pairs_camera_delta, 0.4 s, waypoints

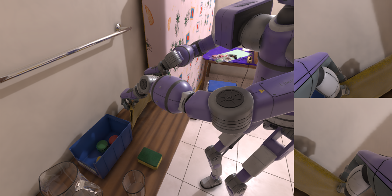R 12 -78 892, -11 75 66, -89 -37 27, 0, tips 15 36 124, 22 50 126, 3 49 125, -12 47 122. L -81 36 748, -4 70 72, 89 35 -29, 0, tips 15 -35 124, 21 -50 126, 4 -48 124, -12 -47 122. Camera 622, -7 -81 -59

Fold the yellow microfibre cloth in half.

R: position x=+55 y=+51 z=+4 rotation rx=+1.1 ry=-1.4 rz=+1.9 grip=+1 thumb thumb_x=+7 thumb_y=+44 thumb_z=-26 index index_x=-4 index_y=-28 index_z=-16 middle middle_x=+2 middle_y=-14 middle_z=-8 ring ring_x=+0 ring_y=+0 ring_z=+0 | L: position x=+54 y=+51 z=+5 rotation rx=-0.4 ry=+0.5 rz=-0.7 thumb thumb_x=+6 thumb_y=-45 thumb_z=-27 index index_x=-3 index_y=+27 index_z=-15 middle middle_x=+2 middle_y=+11 middle_z=-7 ring ring_x=+0 ring_y=+0 ring_z=+0
